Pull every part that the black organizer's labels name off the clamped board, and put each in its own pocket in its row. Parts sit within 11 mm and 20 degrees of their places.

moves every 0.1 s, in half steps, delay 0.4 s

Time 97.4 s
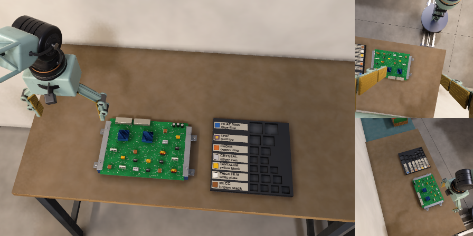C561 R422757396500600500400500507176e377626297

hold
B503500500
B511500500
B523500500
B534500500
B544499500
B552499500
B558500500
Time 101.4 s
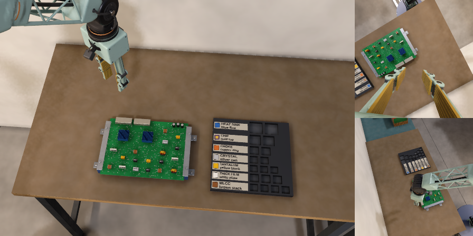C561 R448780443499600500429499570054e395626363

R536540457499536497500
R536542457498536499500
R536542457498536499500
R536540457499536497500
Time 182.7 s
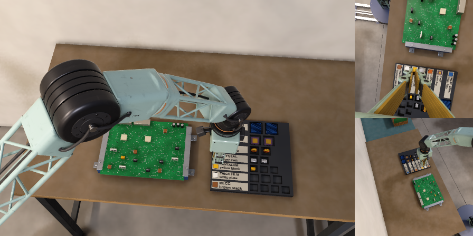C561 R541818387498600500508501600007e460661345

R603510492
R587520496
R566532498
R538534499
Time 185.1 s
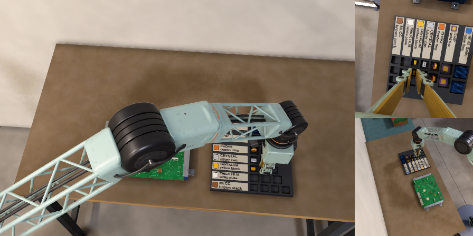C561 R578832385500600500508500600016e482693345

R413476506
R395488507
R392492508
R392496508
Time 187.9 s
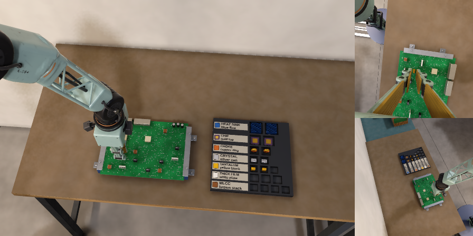C561 R451821394501600500508500600016e413630356

R502530501
R502530501
R500516500
hold
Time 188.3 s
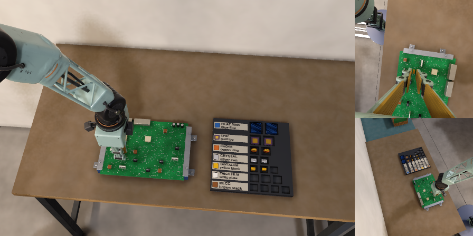C561 R451821394500600500508500600016e414631357

R500502500
hold
R500500500500500500484
hold
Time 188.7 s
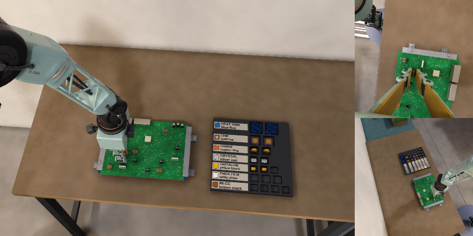C561 R451826394500600500508500600016e417634359

hold
hold
hold
hold
R500496500
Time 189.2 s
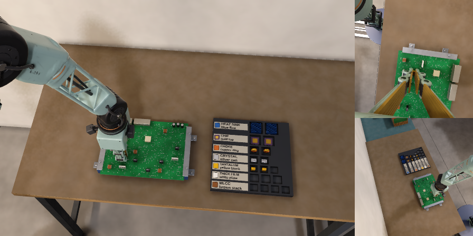C561 R451826394500600500508500600007e417635360

R500490500
R500478500
R503464499
R519456497
R547462496
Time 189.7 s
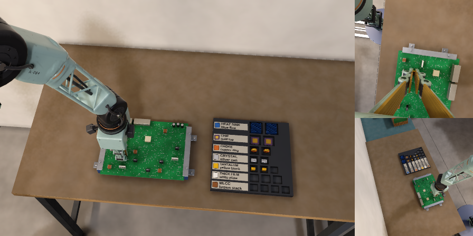C561 R451826394500600500508500600007e417634359

R578476496
R599492492
R612502491
R617506491
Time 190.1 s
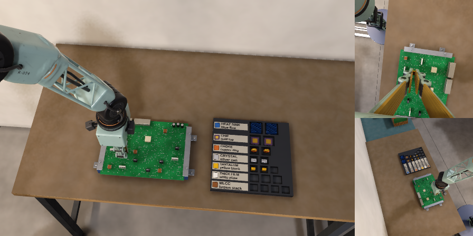C561 R453818394500600500508500600007e413630355

R615504490
R615504490
R614504492
R615506490
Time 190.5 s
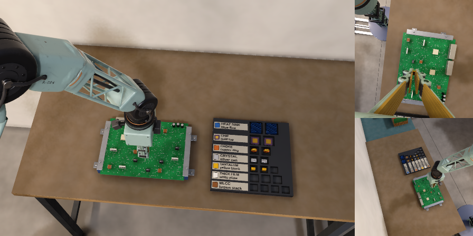C561 R475816393497600500508500600007e423634351

R615506490
R615506490
R615504490
R616504493
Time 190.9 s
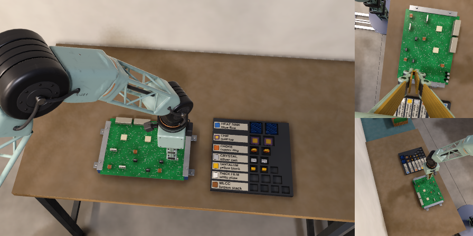C561 R499817391498600500508500600007e436641349

R614506492
R614508492
R615506490
R617504491
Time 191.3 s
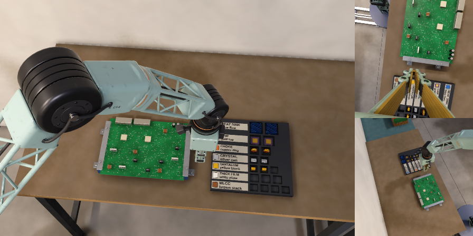C561 R523817389497600500508501600007e449651347

R615506490
R614506492
R614506492
R614508492
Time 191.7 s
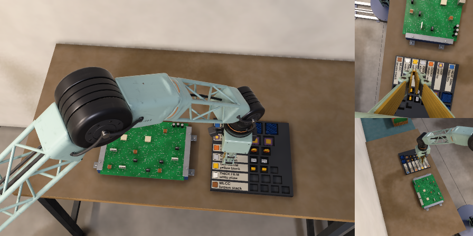C561 R547818387497600499508501600007e462663345

R603516494
R587524496
R560532497
R530534500
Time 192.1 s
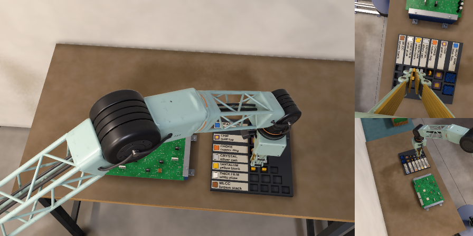C561 R571818386497600499508501600007e475680344

R511526500
R500514500
hold
hold
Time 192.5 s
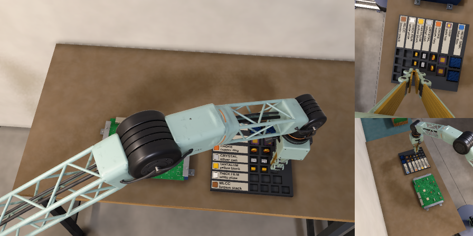C561 R587823384498600500508501600007e485699343

hold
R500518500
R500532500
R500534500
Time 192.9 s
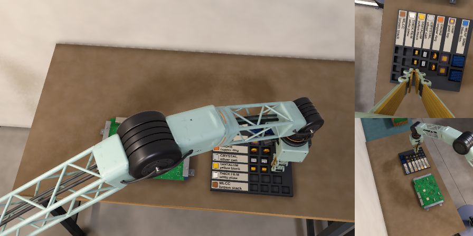C561 R588826384500600500508500600007e485700343

R500518500
hold
R500500500501500498510
R500500500500500500509
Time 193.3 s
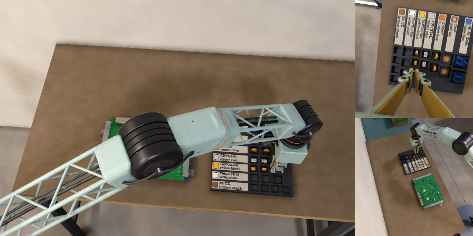C561 R588830384499600500508500600007e486702344

hold
hold
R498496499
R500488500
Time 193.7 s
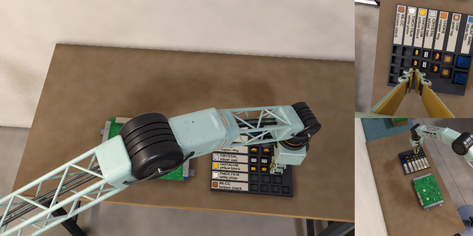C561 R587832384500600500508500600011e486702344

R497476501
R488458502
R472450503500500500497
R443456506
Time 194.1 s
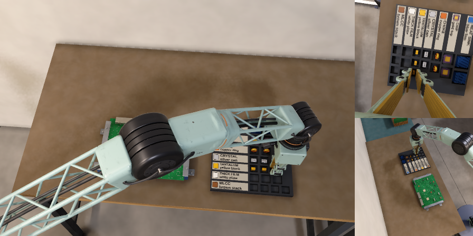C561 R588831384500600500508500600016e486703344

R416472508
R400486510
R396490510
R391492510
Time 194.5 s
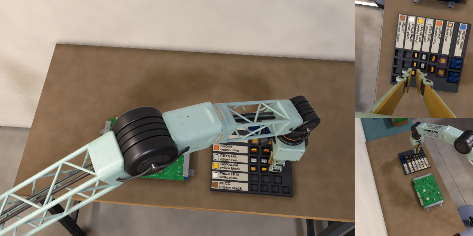C561 R584823385500600500508500600013e483695343

R391492510
R395494512
R396494510
R394494509
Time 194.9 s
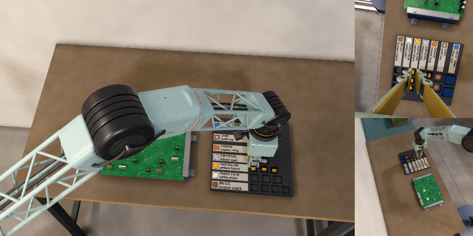C561 R562820387502600500508499600013e471676344

R396492510
R395494512
R395494512
R396494510
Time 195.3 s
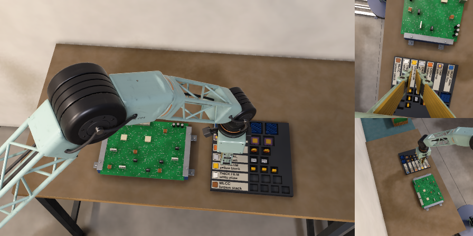C561 R537818389502600500508499600013e456657346

R396494510
R409500509
R428508506
R456514505
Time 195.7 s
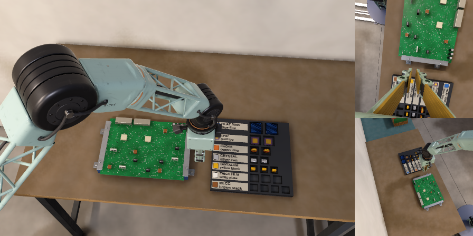C561 R514817391502600500508500600013e444647348

R481518503
R497514501
hold
hold
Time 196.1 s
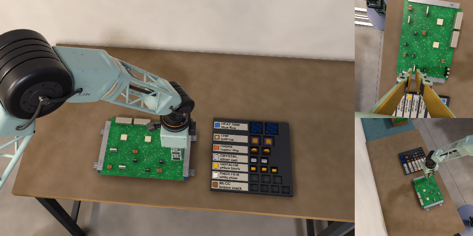C561 R499818392502600500508500600013e437642349

hold
R502516501
R500530500
R502530501
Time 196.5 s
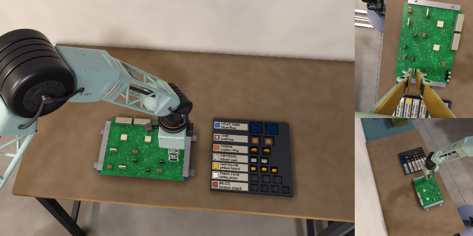C561 R498820392500600500508500600013e437643351

R500516500
hold
hold
hold
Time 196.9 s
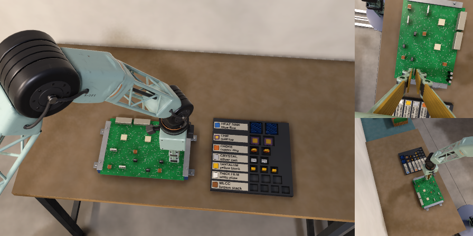C561 R498825393500600500508500600013e440646352

R500500500500500500487
hold
hold
hold
hold
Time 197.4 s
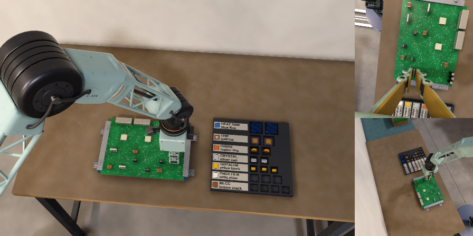C561 R498825393500600500508500600013e440646352

hold
R500496500
R500490500
R500476500
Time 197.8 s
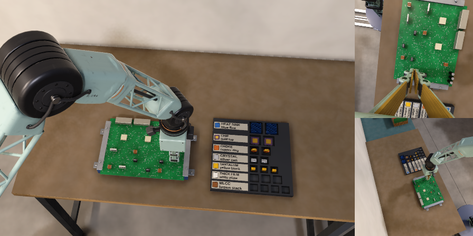C561 R498825393500600500508500600003e440646352

R500458500
R515458495
R541464491
R570476484
R591494480
R605504477
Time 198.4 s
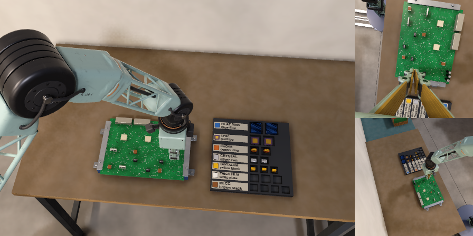C561 R498819392500600500508500600003e438644351

R610508475
R610508475
R609510474
R609508474
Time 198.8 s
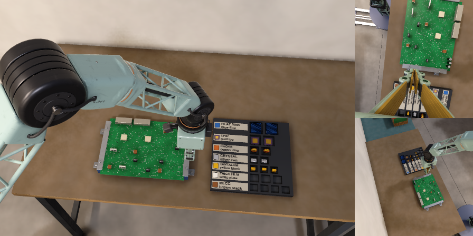C561 R514815389498600500508500600003e442645347

R609508474
R610508475
R608510476
R596516478
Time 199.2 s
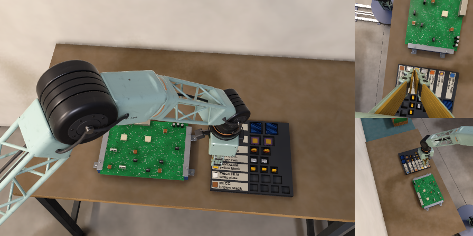C561 R537816384497600500508500600003e456656344

R579526484
R555534489
R527534494
R507526499
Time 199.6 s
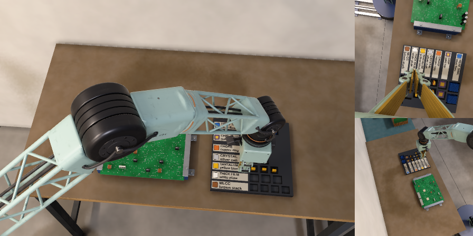C561 R559818379497600500508501600003e468669340

R500512500
hold
hold
hold
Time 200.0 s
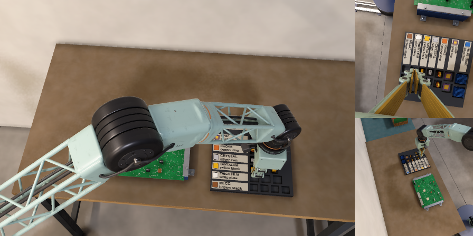C561 R569824377498600500508500600003e476679339

R500512500
R500524500
R500530500
R500524500
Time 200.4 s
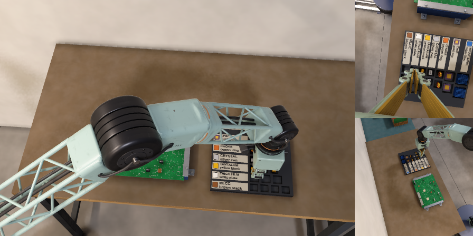C561 R569825377500600500508500600003e476679339

R500518500
R500514500
R498508499
R500502500500500500510
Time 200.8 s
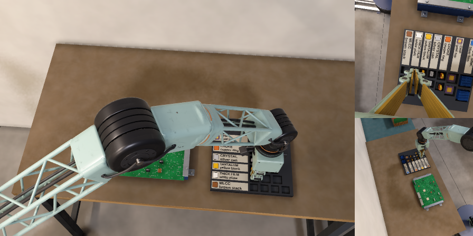C561 R569830377499600500508500600003e477682340

R500500500500500500507
hold
hold
R500498500
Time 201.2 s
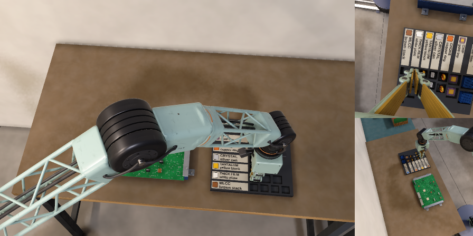C561 R569832377500600500508500600003e478683340

R500488500
R498474499
R487456501
R469448502
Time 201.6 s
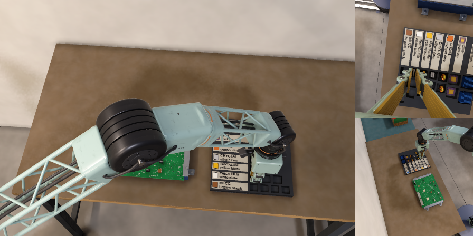C561 R569832377500600500508500600013e478683340

R437458506
R410476507500500500500
R394490509
R390492508
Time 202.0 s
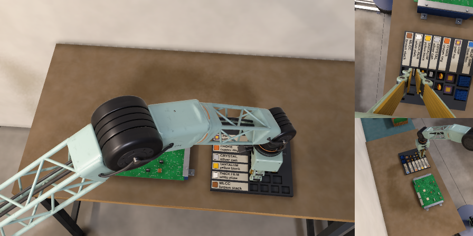C561 R566824377500600500508500600013e474676339

R390494508
R389494509
R390494508
R390496508
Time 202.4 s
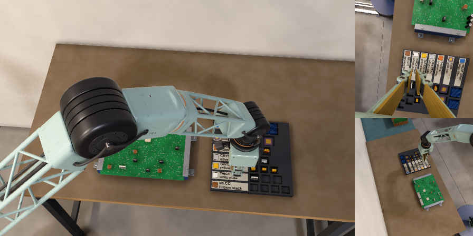C561 R548820378502600501508499600013e464664340

R392496508
R389494509
R390494508
R390496508
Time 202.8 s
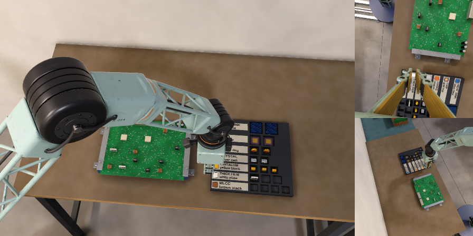C561 R521819380502600501508499600013e449648342

R390496508
R389496509
R390494508
R392496508
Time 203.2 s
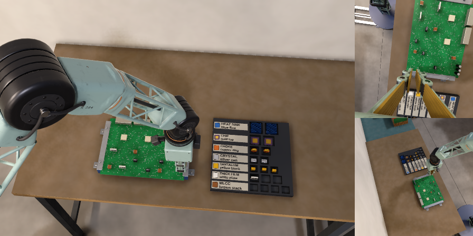C561 R501818381502600500508499600013e439641343

R391496510
R392496508
R404500507
R420506505
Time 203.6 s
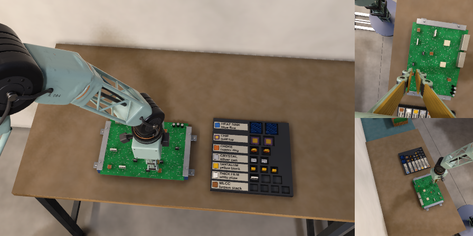C561 R477817383502600500508500600013e427633346

R452516506
R479520504
R496514500
R500506500
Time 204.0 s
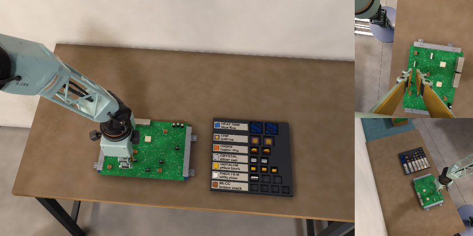C561 R454817385502600500508500600013e413627349

hold
hold
hold
hold
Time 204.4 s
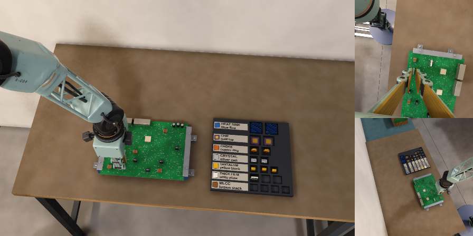C561 R451820385501600500508500600013e414628351

R500516500
R498528499
R500528500
R500516500
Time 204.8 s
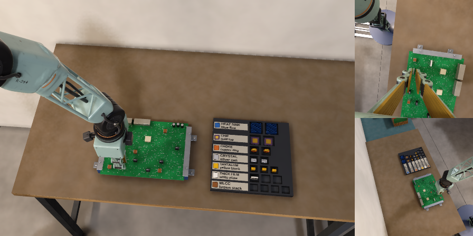C561 R451820385500600500508500600013e414629351

hold
hold
hold
R500500500500500500487
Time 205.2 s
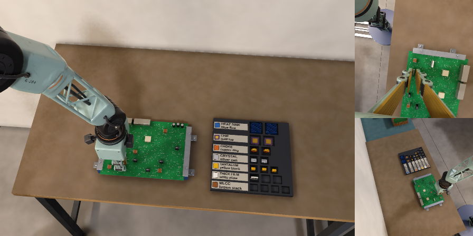C561 R451825385500600500508500600013e417632354

hold
hold
hold
hold
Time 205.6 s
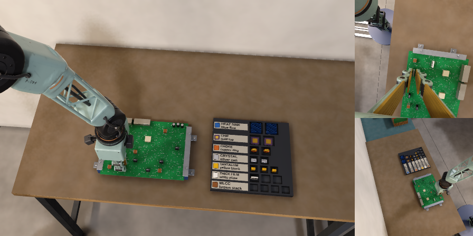C561 R451825385500600500508500600013e418632354

hold
R500496500
R500490500
R500480500
